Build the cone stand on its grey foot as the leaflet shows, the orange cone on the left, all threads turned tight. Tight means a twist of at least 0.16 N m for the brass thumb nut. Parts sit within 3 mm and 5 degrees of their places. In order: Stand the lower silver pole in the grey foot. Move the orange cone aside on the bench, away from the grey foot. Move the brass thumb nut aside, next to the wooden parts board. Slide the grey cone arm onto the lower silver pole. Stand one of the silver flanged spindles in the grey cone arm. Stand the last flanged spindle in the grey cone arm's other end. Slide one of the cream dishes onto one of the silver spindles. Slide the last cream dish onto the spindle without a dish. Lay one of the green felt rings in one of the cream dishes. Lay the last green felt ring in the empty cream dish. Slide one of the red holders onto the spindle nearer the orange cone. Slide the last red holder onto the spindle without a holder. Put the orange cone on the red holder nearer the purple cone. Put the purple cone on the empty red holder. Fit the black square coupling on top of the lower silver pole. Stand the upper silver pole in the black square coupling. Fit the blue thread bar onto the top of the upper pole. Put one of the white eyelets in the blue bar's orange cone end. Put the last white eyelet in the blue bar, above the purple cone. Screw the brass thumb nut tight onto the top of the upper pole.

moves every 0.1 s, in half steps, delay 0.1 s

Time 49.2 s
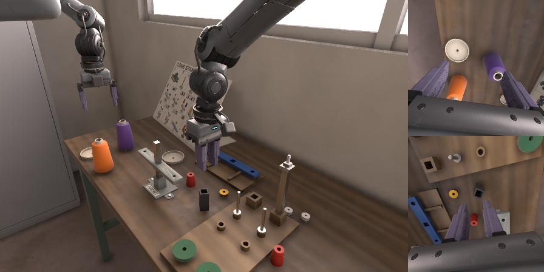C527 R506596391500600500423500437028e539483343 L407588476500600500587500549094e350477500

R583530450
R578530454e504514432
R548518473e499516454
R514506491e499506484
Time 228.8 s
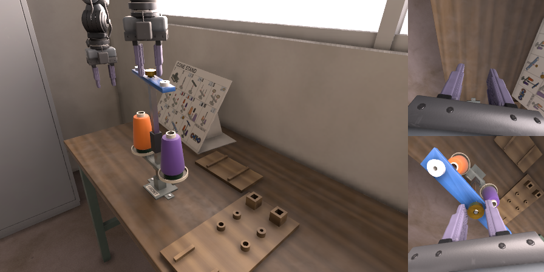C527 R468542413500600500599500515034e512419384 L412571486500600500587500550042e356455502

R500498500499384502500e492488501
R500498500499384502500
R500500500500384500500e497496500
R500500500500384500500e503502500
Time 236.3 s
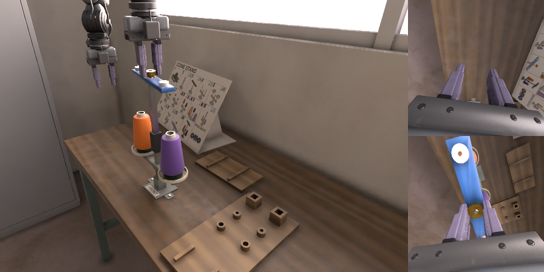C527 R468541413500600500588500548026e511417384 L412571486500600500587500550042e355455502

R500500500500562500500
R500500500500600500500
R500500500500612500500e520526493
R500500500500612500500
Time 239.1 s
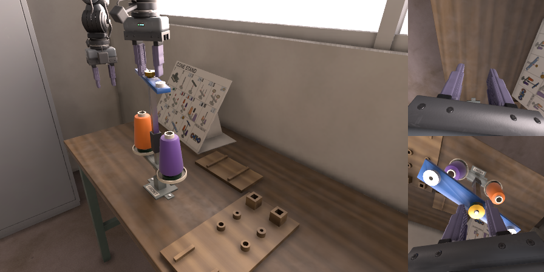C527 R468542413500600500403500522034e525444377 L412571486500600500587500550042e356455502

R500500500500400500500e496474505
R498500499500394500500
R500498500500394500500
R500498500500394500500e490474507
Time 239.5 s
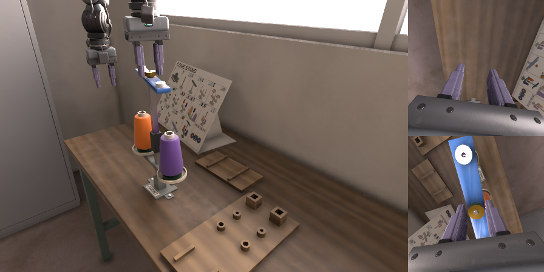C527 R468542413500600500414500449034e524440378 L412571486500600500587500550042e356455502

R500500500500394500500
R500500500500396500500
R500500500500396500500e491472506
R500500500500394500500
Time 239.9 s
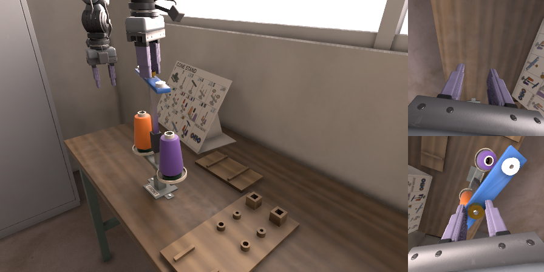C527 R468541413500600500477500403034e522435379 L412571486500600500587500550042e355455502

R500500500500394500500
R500498500500398500465e488472506
R500500500500432500500
R500500500500474500500
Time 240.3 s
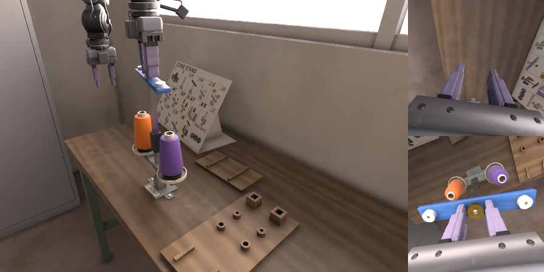C527 R468541413500600500551500414034e519429381 L412571486500600500587500550042e356455502

hold
R500500500500502500500
R502500501500532500500
R502500501500568500500
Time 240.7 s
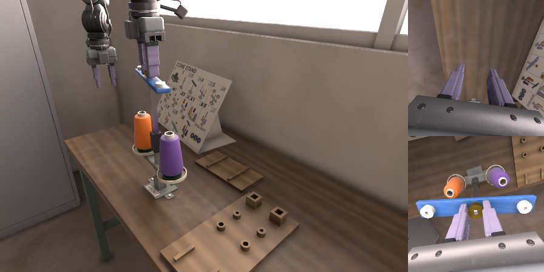C527 R468541413500600500553500415026e519428381 L412571486500600500587500550042e356455502

R500500500500588500500e508518496
R500500500500592500500
R500500500500592500500
R501500498500590500500
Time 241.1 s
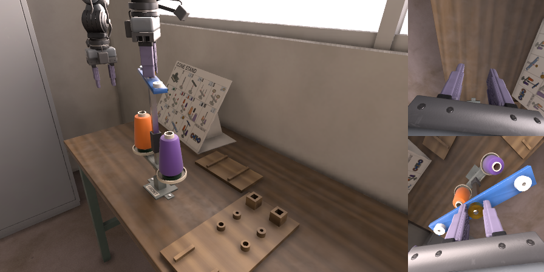C527 R468541413500600500491500400027e521432380 L412571486500600500587500550042e356455502

R501500498500560500500
R500500500498524499500
hold
hold
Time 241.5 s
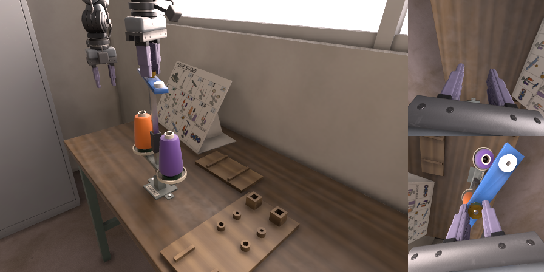C527 R468541413500600500456500410025e522436379 L412571486500600500587500550042e356455502

R501500498500488500500
R501500498500478500500e496488502
R500500500500474500500
R500500500500472500500
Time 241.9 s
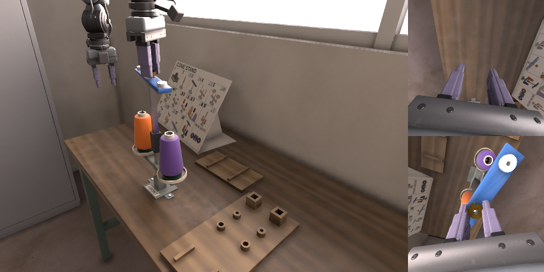C527 R468541413500600500467500406025e522435379 L412571486500600500587500550042e356455502

R500500500500472500500
R500500500500472500500
R500500500500470500500
R500500500500472500500
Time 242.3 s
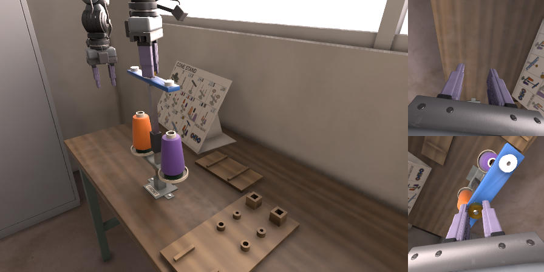C527 R468541413500600500488500401025e521433380 L412571486500600500587500550042e356455502

R498500499499484502500
hold
R500500500500510500500
R500500500500520500500
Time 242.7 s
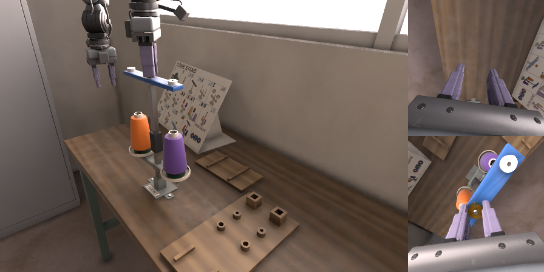C527 R468541413500600500497500400025e521433380 L412571486500600500587500550042e356455502

R500500500500526500500
R500500500500524500500
R500500500500514500500
hold
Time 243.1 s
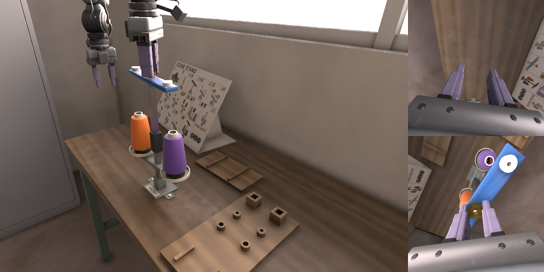C527 R468541413500600500480500402025e522434379 L412571486500600500587500550042e356455502

hold
R500500500500504500500
R500500500500506500500
hold
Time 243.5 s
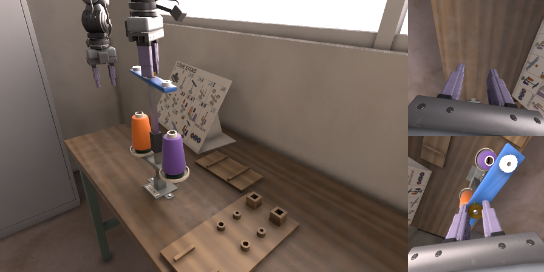C527 R468541413500600500477500403025e522435379 L412571486500600500587500550042e356455502

R500500500500502500500
hold
R500500500500500500500
R500500500500490500500e496490502
R500500500500480500500
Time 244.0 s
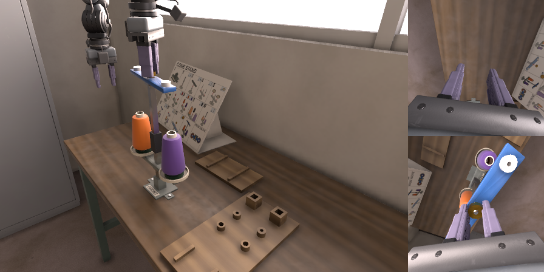C527 R468541413500600500476500403025e522435379 L412571486500600500587500550042e356455502

R500500500500486500500
hold
hold
R500500500500498500510
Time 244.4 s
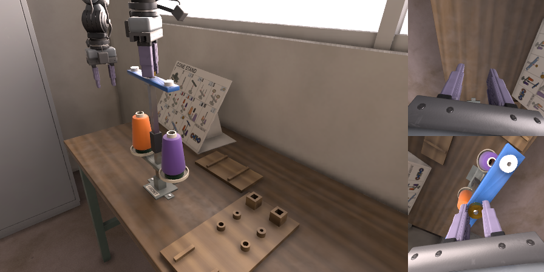C527 R468541413500600500485500401025e521433380 L412571486500600500587500550042e355455502

R500500500500498500509
hold
hold
hold
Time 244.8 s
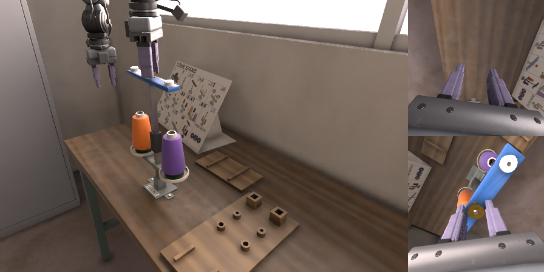C527 R468541413500600500486500401035e521433380 L412571486500600500587500550042e355455502

hold
hold
hold
R500500500500500500466
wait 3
